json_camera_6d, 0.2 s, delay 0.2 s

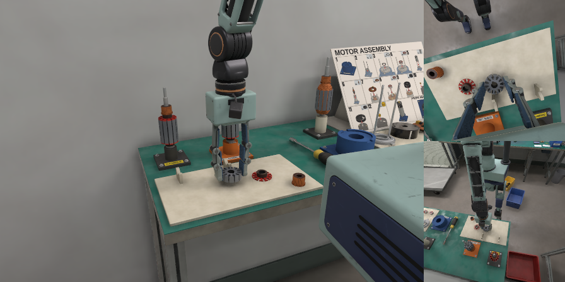R 45 64 686, 3 92 39, -94 15 -29, 49. Base. Camera 362, -4 -92 -38
{"arm": {"position": [0.045, 0.064, 0.686], "rotation": [0.328, 0.356, -0.875, -0.944, 0.155, -0.291], "gripper": 0.049}, "base": [0.000, 0.000, 0.000]}

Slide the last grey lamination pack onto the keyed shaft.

{"arm": {"position": [0.044, -0.026, 0.689], "rotation": [0.286, 0.357, -0.889, -0.958, 0.141, -0.251], "gripper": 0.039}, "base": [0.000, 0.000, 0.000]}
